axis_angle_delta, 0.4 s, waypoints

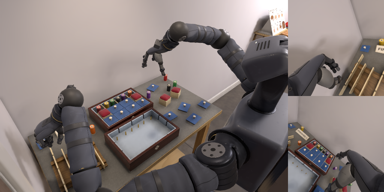R 509 -11 348, 0 0 -100, 100 0 0, 96, tips 15 -12 123, 23 106 124, 6 106 125, -10 40 66, -21 39 60. L 553 486 227, 0 0 -100, -59 -81 0, 14, tips 15 -32 124, 23 -61 125, 6 -61 125, -10 -40 66, -22 -39 59. Base. Camera 11 584 776, 55 -58 -60, -73 -69 0

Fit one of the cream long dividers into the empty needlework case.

right position: 0.0 0.0 0.0; thumb: 0.0 0.0 0.0; index: 0.0 0.0 0.0; ring: 0.1 0.0 0.0; little: 0.0 0.0 0.0
left position: 1.9 2.4 -12.9; rotation: 0.01 0.00 1.00 24.3; gripper: 1.5; thumb: 0.0 0.0 0.0; index: 0.1 -0.1 0.0; middle: 0.1 0.0 0.1; ring: 0.0 0.0 0.1; little: 0.0 0.0 0.0
base: 0.0 0.0 0.0
